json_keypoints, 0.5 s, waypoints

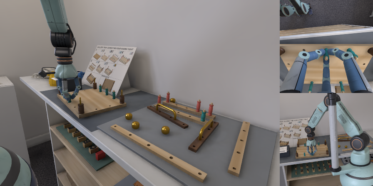R 300 343 45, 0 0 -100, 58 81 0, 9, tips 0 -13 146, 11 6 146, -12 6 145. Base. Camera 33 -362 284, 69 66 -30, 70 -71 3
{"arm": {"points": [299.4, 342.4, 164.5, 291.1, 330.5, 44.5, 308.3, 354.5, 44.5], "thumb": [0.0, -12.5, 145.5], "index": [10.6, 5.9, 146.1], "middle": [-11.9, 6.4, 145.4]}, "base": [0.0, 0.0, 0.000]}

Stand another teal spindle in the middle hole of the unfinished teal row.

{"arm": {"points": [299.7, 342.2, 163.2, 288.0, 325.7, 43.2, 311.8, 358.9, 43.3], "thumb": [0.0, -18.4, 145.7], "index": [15.4, 9.0, 146.3], "middle": [-16.5, 9.7, 145.7]}, "base": [-0.2, -0.2, 0.000]}
